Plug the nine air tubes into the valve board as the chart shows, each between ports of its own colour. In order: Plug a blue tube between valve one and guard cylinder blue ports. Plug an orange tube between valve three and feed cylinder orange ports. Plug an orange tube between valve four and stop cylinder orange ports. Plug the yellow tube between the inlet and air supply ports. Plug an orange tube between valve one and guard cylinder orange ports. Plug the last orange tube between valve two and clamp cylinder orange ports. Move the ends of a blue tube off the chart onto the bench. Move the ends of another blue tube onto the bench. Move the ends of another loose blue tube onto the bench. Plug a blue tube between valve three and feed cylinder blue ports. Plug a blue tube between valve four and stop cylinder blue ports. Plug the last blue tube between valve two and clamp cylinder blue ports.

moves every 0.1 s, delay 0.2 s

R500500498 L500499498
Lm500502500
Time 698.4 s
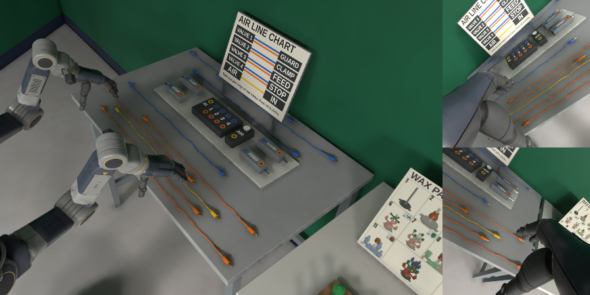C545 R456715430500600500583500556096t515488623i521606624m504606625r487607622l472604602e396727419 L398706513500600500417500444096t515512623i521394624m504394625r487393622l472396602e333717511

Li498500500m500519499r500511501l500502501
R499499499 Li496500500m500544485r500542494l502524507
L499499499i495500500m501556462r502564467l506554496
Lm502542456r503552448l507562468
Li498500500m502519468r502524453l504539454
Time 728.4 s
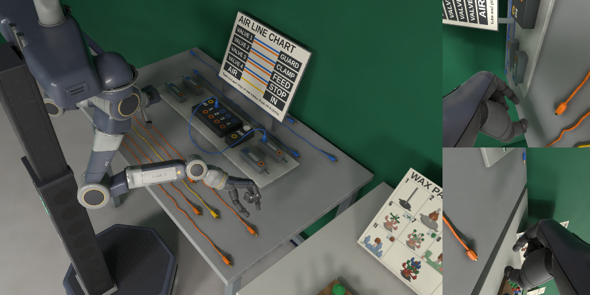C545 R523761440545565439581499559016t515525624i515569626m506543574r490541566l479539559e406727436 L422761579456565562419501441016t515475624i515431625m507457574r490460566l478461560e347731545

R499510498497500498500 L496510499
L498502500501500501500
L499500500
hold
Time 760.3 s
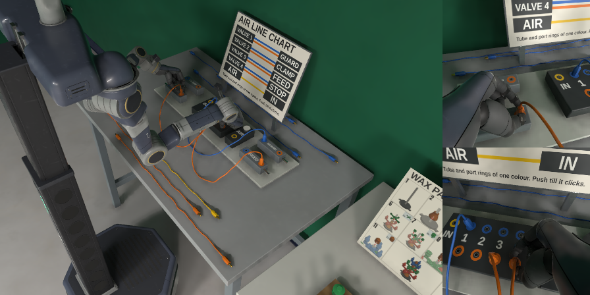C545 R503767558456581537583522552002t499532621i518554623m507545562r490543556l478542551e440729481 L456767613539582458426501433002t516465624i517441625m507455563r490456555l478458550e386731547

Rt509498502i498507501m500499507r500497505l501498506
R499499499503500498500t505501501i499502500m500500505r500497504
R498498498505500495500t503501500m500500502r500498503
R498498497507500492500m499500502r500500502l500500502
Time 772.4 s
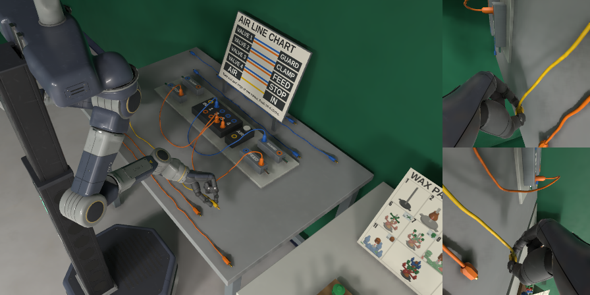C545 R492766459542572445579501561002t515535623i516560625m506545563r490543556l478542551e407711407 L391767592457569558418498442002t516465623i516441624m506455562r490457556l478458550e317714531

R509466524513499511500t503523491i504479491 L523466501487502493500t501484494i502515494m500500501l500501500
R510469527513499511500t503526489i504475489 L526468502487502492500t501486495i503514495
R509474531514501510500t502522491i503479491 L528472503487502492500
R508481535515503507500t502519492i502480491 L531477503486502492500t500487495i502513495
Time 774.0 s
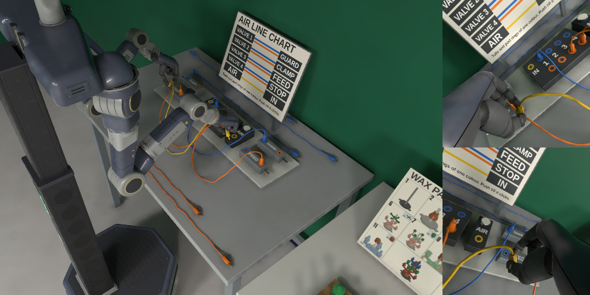C545 R506743518506598518589487545002t516536624i516560625m506545562r489543556l478542551e426734455 L450743593500599488410494456002t516465623i516441624m506455562r490457555l478458550e381733544

R517499517509490512500e524491546 L539500503487502491500t504470486i504529484
R517499517509491512500t502513495i502486495 L538501503487502492500t505468484i507531483e528488510
R516501516509491512500 L533505503487502492500e524488508
R514504513509492511500t501511496i502488496 L525511502488501492500t504469484i506530484
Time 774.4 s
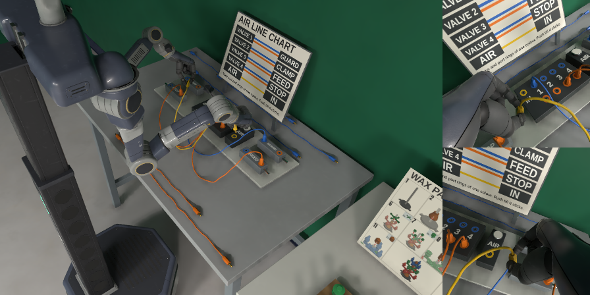C545 R514742527481593533582496558002t516536624i516560625m506545562r489543556l478542551e438730479 L471743593512593464408497460001t515464623i516441624m506455563r490457555l478458550e397727550

R510506510509494509500t501512496 L515514501490501494500t504470485
R505506506507497506500t502515495i503484494 L506514500494501495500t504471486i506529485
R502505503504499503500t502519493i503481492 L501509500497500497500
Rt502517494i503483493 L499504499t504474489i505526488
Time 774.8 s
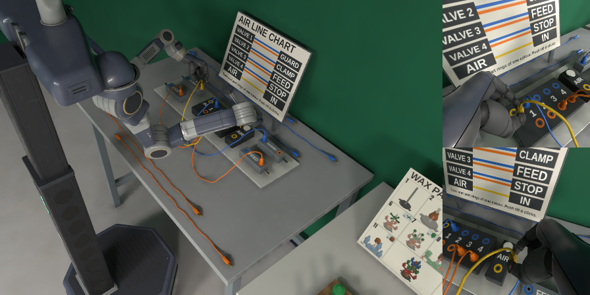C545 R520744533463583542575500566002t516536623i516560625m506545562r489543556l478542551e447726486 L481747593519583448407499463001t515464623i516441624m506455563r490457555l478458550e401725552

Rt501512496i502488496 Lt502482493i503518492m500500499
Rt501513496 Lt502490497i502511496
Lt501490497
hold
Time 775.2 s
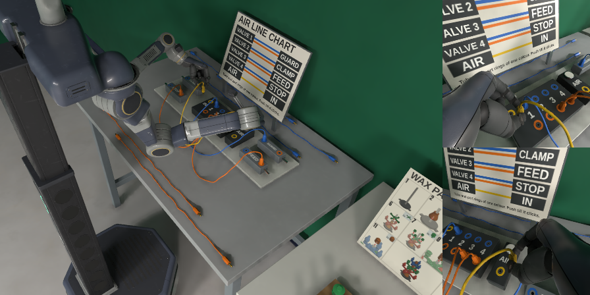C545 R520745534462582543575500567002t516536624i516560625m506545562r489543556l478542551e448726486 L482749593521582447407500463002t515465623i516441624m506455562r490457555l478458550e401725552

Lt501488496m500500501
Lt502487496i502512496
L499500500500499500500t502484495i502514495
R494501504500504500500 L501501502500496500500i502515495
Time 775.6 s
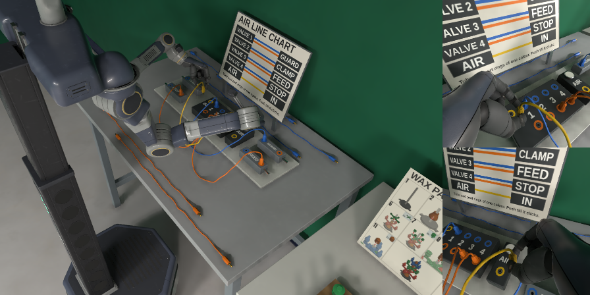C545 R520745534462582543575500567002t515536624i516560625m506545562r489543556l478542551e448726486 L482749593521582447407500463003t515466624i516441624m506455562r490457555l478458550e401725552

R488503510500508500500 L504503504499492500500
R484506514500510500500 L507504507499487500500
R484509515501511500500 L509505508499484500500
R490515510501508500500 L510507508499484499500
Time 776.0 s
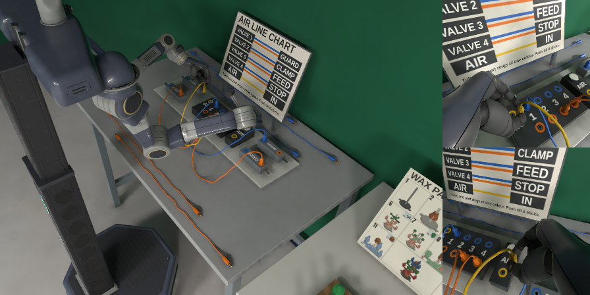C545 R517747537465582546580500560002t515536624i516560625m506545562r489543556l478542551e441729483 L484750595525582448411499455002t516465624i516441625m506455562r490457555l478458550e400725551

R496521503 L510509508499484499500t501487495i502513495
R499524500t501512496i502488496 L507514505499489500500t501487496
R500524499 L503520501500495500500t501486495i502514495
R499520499 L500521500t501487496i502512496
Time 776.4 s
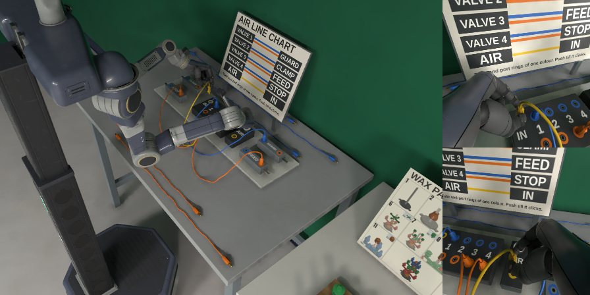C545 R514753541470582549585500553002t515536624i516560625m506545562r489543556l478542551e436731479 L488753599537581454423499437002t516465624i516441625m506455562r490457555l478458550e399726548

R499515499 L499518500500499500500
R498511499 L499512500
R499507499 L499507499
R499504499 L499504499
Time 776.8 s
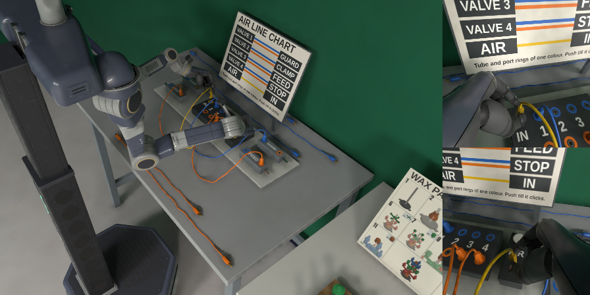C545 R514762541469581549585500553002t515536624i516560625m506545562r489543556l478542551e435731477 L489762599538581455426498433002t515465624i516441625m506455562r490457555l478458550e398727547

R499503499 L499503499
L499502500
R499501500t501514495i502485495
Rt502517494i503482494 L499501499t502485494i503515494
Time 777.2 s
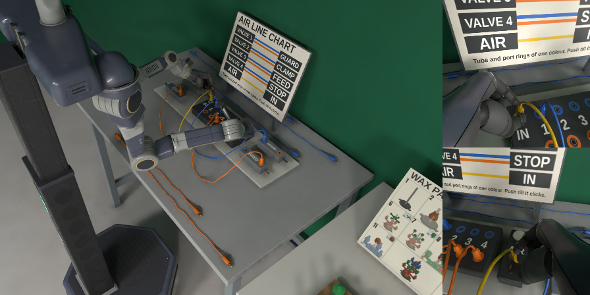C545 R514765541470581550585499553002t515536624i516560625m506545562r489543556l478542551e435731476 L489765599539581455426498433002t515465624i516441625m506455562r490457555l478458550e398727547

Rt502520492i503479492 Lt502482493i503518493
Rt502523491i504477490 Lt502479491i504521491
Ri505477490
Rt503525490i505475489
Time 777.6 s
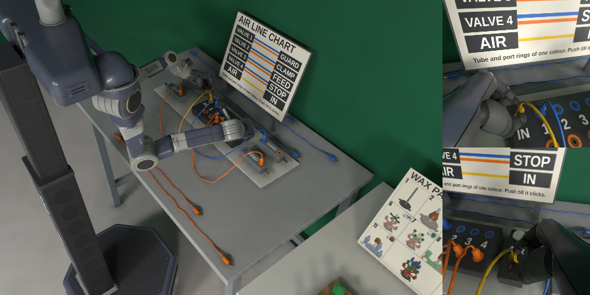C545 R514765541470581550585499553002t515536624i516560625m506545562r489543556l478542551e435731476 L489765599539581455426498433002t516465624i516441625m506455562r490457555l478458550e398727547

Rt503521492i503478491 Lt502478491i496523489
Rt503523490i504477490 Lt504474488i495526486
Rt503526489i505474488 Lt506473488i497528485
R500502499t502521492i501479491 L500502500t508472488i503528486
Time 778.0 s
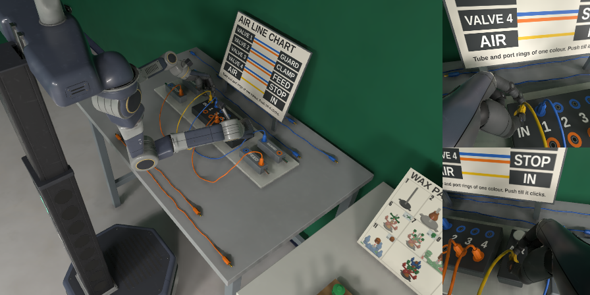C545 R514765541470581550585499553002t515536624i516559625m506545562r489543556l478542551e435731476 L489765599538581455426498433000t515463623i525442625m506455563r490457555l478458550e398727547

R499503500 L499505500t508473488i505526488
R499506500t504524490i504476489 L499507499
R498507500t504527489i505474488 L498507498t505473488i505525488
R498508499 L498509498
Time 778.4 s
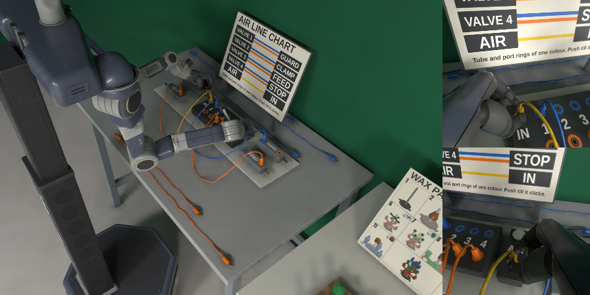C545 R514765541470581550585499553002t514536624i516559625m506545562r489543556l478542551e435731476 L489766599539581455426499433001t516465623i516441624m506455563r490457555l478458550e398727548

R499510499 L498511498t503474489i505524489
R499512499 L498512497
R498511500 L498513497
R498510499 Lt501474489
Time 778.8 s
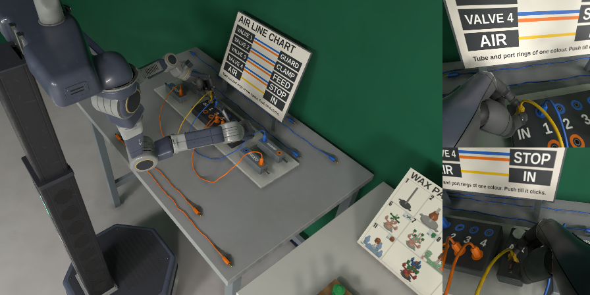C545 R514767541470581550585499553001t516536624i517559625m506545562r489543556l478542551e435731476 L489767600540580456426500433002t518465624i516442624m506455563r490457555l478458550e398727548

R498509499
R498507500 L499507498
R498504500 L499504498
R498501500 L499501498t500474488i504522490
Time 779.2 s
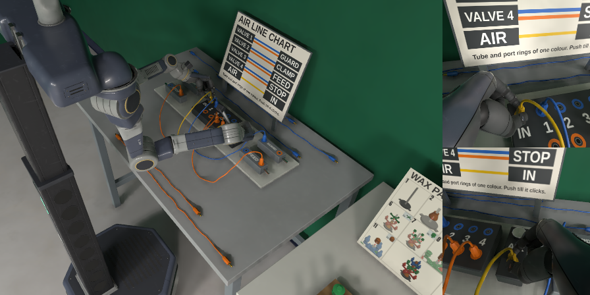C545 R514768541470581551585498553001t516536624i517559625m506545562r489543556l478542551e435731476 L489768600540580456426500432002t519465624i516442624m506455563r490457555l478458550e398727548

R498499500 L499499498
R498499500 L499499498
hold
L499499498t500476490i502522491
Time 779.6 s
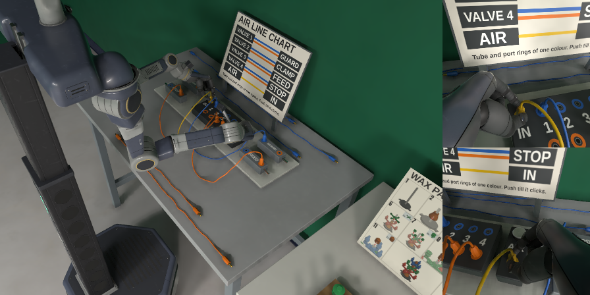C545 R514767541470581550585500553001t515536624i517559625m506545562r489543556l478542551e435732476 L489768600539581456426499433002t518465624i517442624m506455563r490457555l478458550e398727548

Lt500484494i500514495
Lt500489497i500509497
Ri504473487 Lt501491497i501508497
Rt502520492i503479491m500500502r500500502l500499501 Lt501496499i501504499
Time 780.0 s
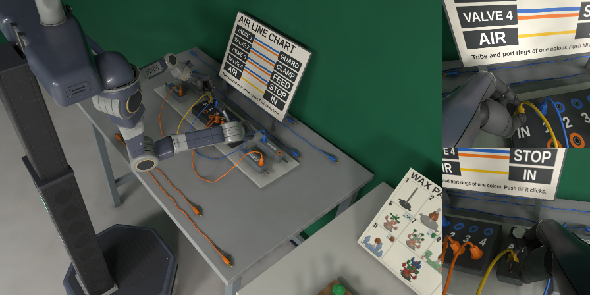C545 R514767541470581549585500553001t515536624i517560625m506545562r489543556l478542551e435731476 L489767599539581455426498433002t515465624i516441625m506455563r490457555l478458550e397727548

Rt501505497i500493497m500497504r500498506l501498504 Lt501500500i501500500
Rt500492500i498506500m500499509r501496507l501499505 Lt500501500i500499500
Rt500489501i498508500m500499506r500498507l501498507 Lt500503500i500497500
R499499499t500488501i499509500m500500504 Lt500504500i500497500
Rt500493500i499505500m500500502r500501503 Lt500508500i500493500m500501504r500502504l501501503
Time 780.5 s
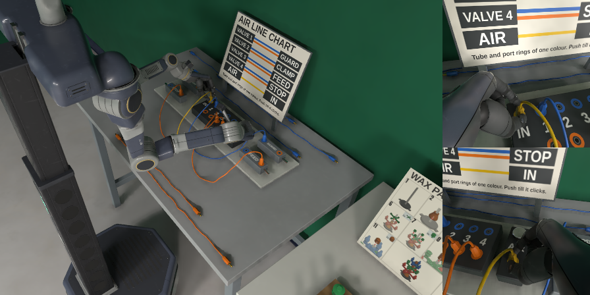C545 R514767541470581549585500553002t515535623i516561625m506543567r490541561l478540554e435731476 L489767599539581455426498433005t516467624i517439625m506455563r490457555l478458550e397727548

Rt500498500i500501500m500500502 Lt500506500i499495500m500502507r500501504
Rm500500502l500500501 Lm500501508r500502507l501502506
Rm500500502r500500501 Lm500500506r500501504l500501503
Rm500500502 L499498500i499499500m500500505
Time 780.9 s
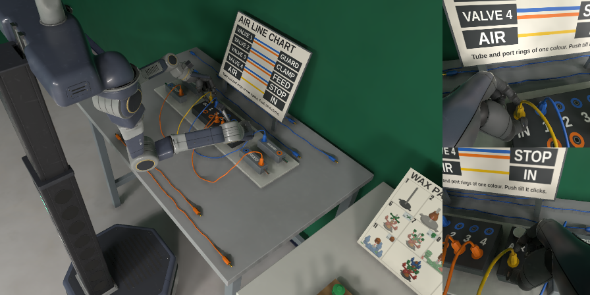C545 R514767541470581549585500553017t515524624i515569625m506543571r490540565l479539559e435732476 L489767599539581455426498433014t516473624i517433625m506456566r490458558l478459553e397727548

R500495499499500499500m500501502 L499493500502500501500m500500502r500500502l501501503
R500488498497500498500 L498485501504500503500m500500502
R501479497494499496500e500498507 L495475502506501505500r500500502
R501470494491499493500e501497509 L491467503508501506500r500500502l500500502
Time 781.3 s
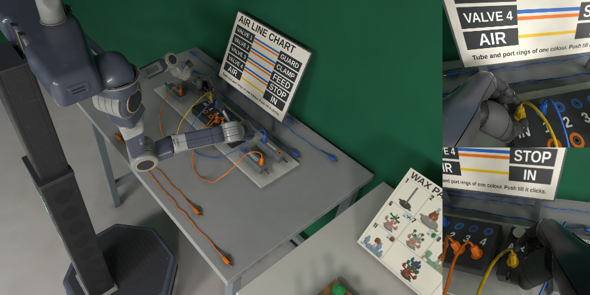C545 R514766541470582548585499553016t515525624i515569625m506543574r490540566l478539560e435731476 L489766599537582457426499433015t516474624i515432625m507457573r490459563l479461557e397727547

R498468489489499492500 L481467502509501508500r500500502
R494471483488499492500 L471471500511501510500
R489477474487499491500 L460478498512501511500
R484483467487499490500 L452486495513501511500
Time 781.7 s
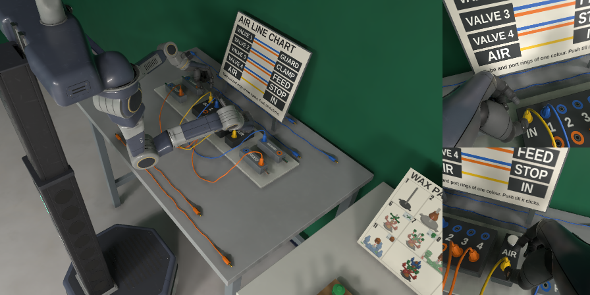C545 R515754537479591536584499554017t515525624i515569625m506544574r490540566l478539560e434731477 L483752601528590468425500434015t515474624i515431625m507457574r490459565l479461560e396728546

R481490464487499490500 L447493494513501512500
R480495463486499490500 L446498494513501512500
R480498463486499490500 L446501494513501512500
R480500463486499491500 L446502494513502512500
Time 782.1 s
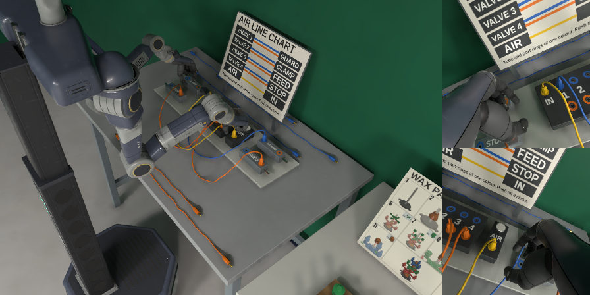C545 R508748521493598516583497555017t515525624i515569625m506544574r490540566l478539560e429734464 L461747601512598487425501434015t516474624i515431625m507457574r490459566l479461560e382732542

R480501463486499491500 L446502494513502512500
R480501462486499490500 L446502494513501512500
R479502462486499490500 L447502494513501512500
R480502462486499490500 L447502494513501512500
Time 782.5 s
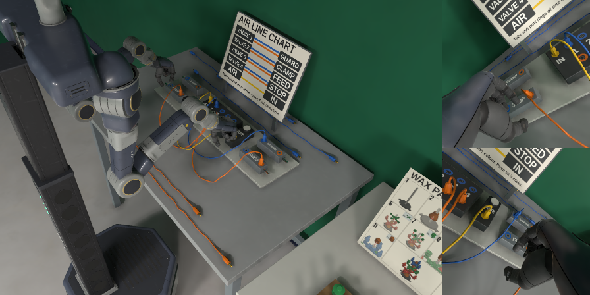C545 R499748504508600494582497557017t515525624i515569625m506544574r490540566l478539560e423732442 L437748600495600508423502436015t516474624i515431625m507457574r490459566l479461560e362734538

R480502463486499491500e497479448 L446502495513501512500e440484492
R480502463486499491500e499475449 L446502495513501512500e437477493
R480502463486499490500 L447502495513501511500
R480502462486499490500 L447503494513501511500
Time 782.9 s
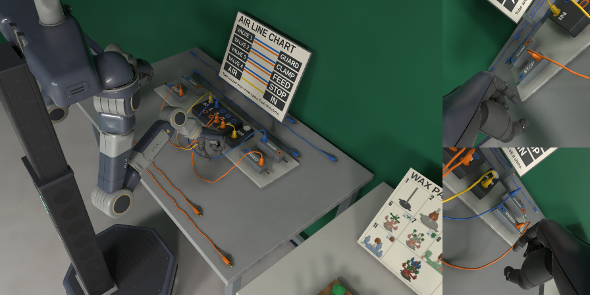C545 R491748487522594473581497559017t515525624i515569625m506544574r490540566l478539560e420722418 L412748599479593529422502437015t515474624i515431625m507457574r490459566l479461560e335726534

R480505463486500490500 L447504495513500512500
R481508464486500490500 L448506495513500512500
R485516470486499491500e502478480 L455514496513501511500
R489526477486499491500e505490491 L465524496512501510500e483472484
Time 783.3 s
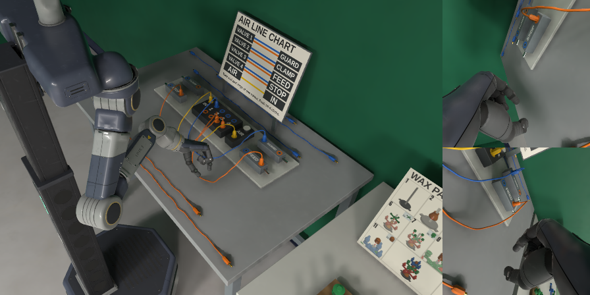C545 R482750470536581455580498560017t515525624i515569625m506544574r490540566l478539560e418708401 L388749598464580547422501438015t515474624i515431625m507457574r490459566l479461560e312708527

R492534483487499491500e504502501 L475534497511501510500e496490490
R494538488488500492500e503510507 L484540499510501509500e505504494
R496532493491500494500 L490534500508500507500
R497521496494500496500 L494523500505500504500
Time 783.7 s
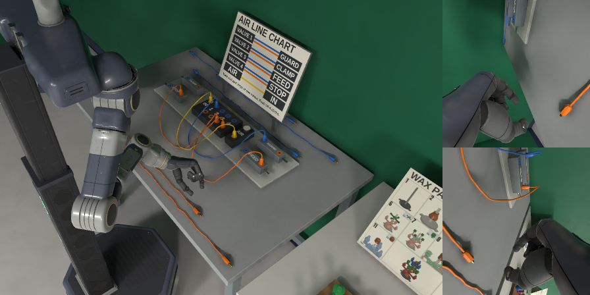C545 R478759460546567442579499561017t515525624i515569625m506544574r490540566l478539560e419706399 L374758597455566560420501439015t515474624i515431625m507457574r490459566l479461560e307701522

R498511497497500498500 L496512500502500502500
L498504500501500501500
hold
R500500500
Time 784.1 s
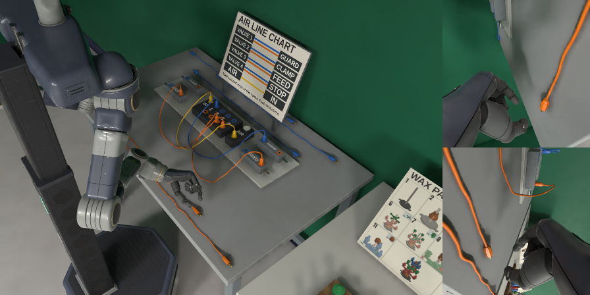C545 R477769458551557435579500561017t515525624i515569625m506544574r490540566l478539560e420709402 L371769597451558565420500440015t516474624i515431625m507457574r490459566l479461560e310704522

hold
hold
R500500501
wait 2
R500507500 L500506500
R500514501 L501513500
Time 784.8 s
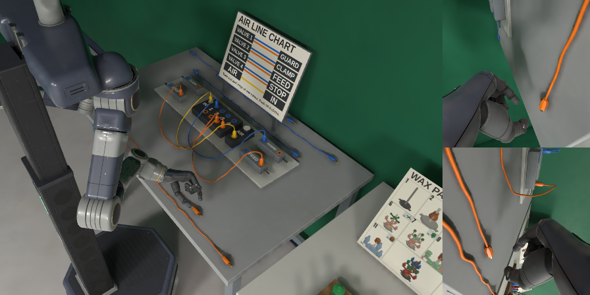C545 R476769458550557435579500561017t515525624i515569625m506544574r490540566l478539560e420710403 L371769597451557565420500440015t516474624i515431625m507457574r490459566l479461560e310704522

R501519501 L501519500
R501521501 L501521499
R500519501 L501519499
R500515500 L500515499
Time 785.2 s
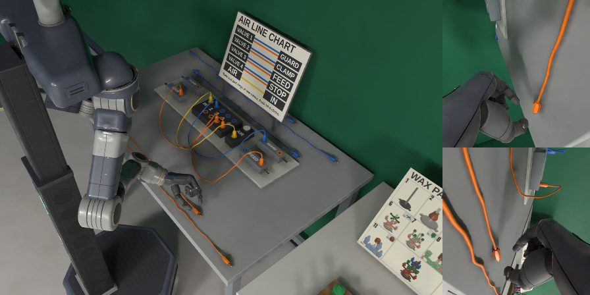C545 R477775458550557435579500561017t515525624i515569625m506544574r490540566l478539560e420711404 L371774597451557565420500440015t515474624i515431625m507457574r490459566l479461560e311706523

R500510500 L500509500
R500506500 L500505500
L500503500
hold
